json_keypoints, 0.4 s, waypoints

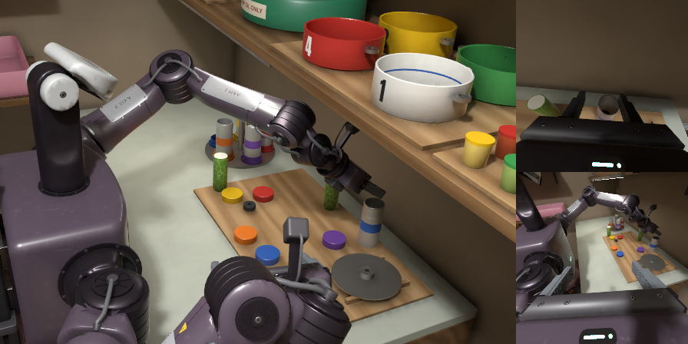R 254 -323 327, 21 91 -36, 98 -22 0, 110. L 707 28 157, 81 1 -59, 1 -100 0, 60. Base. Camera -40 -868 827, 40 77 -50, 90 -43 5
{"right": {"points": [229.5, -432.0, 369.8, 191.0, -308.5, 326.4, 317.8, -337.2, 326.7]}, "left": {"points": [609.8, 26.5, 227.6, 707.4, -12.1, 156.9, 706.2, 68.2, 157.0]}, "base": [0.0, 0.0, 0.000]}

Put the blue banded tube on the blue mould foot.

{"right": {"points": [230.6, -431.0, 370.5, 190.9, -308.1, 326.6, 317.9, -335.6, 326.9]}, "left": {"points": [614.3, 8.7, 214.8, 712.3, -30.5, 145.1, 711.5, 49.8, 145.0]}, "base": [-0.1, 0.0, 0.001]}
